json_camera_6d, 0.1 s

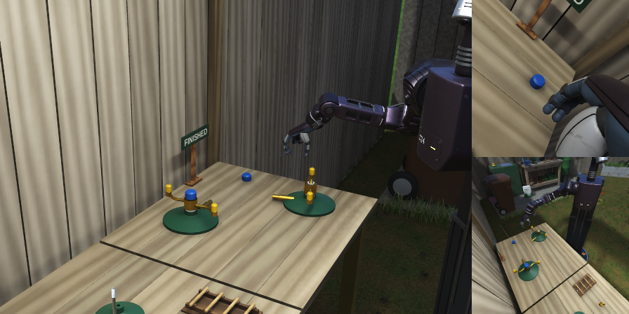R 204 -15 1925, -1 94 35, -88 -18 44, 48, tips 12 9 104, 20 70 105, 6 70 105, -8 34 55, -18 33 49. Base. Camera 849, 3 -92 -38
{"arm": {"position": [0.204, -0.015, 1.925], "rotation": [-0.474, 0.303, -0.827, -0.880, -0.175, 0.441], "gripper": 0.048, "thumb": [0.012, 0.009, 0.104], "index": [0.020, 0.070, 0.105], "middle": [0.006, 0.070, 0.105], "ring": [-0.008, 0.034, 0.055], "little": [-0.018, 0.033, 0.049]}, "base": [0.000, 0.000, 0.000]}

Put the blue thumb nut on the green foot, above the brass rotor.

{"arm": {"position": [0.153, -0.018, 1.945], "rotation": [-0.523, 0.297, -0.799, -0.852, -0.203, 0.482], "gripper": 0.048, "thumb": [0.012, 0.009, 0.104], "index": [0.020, 0.070, 0.105], "middle": [0.006, 0.070, 0.105], "ring": [-0.008, 0.034, 0.055], "little": [-0.018, 0.032, 0.050]}, "base": [0.000, 0.000, 0.000]}
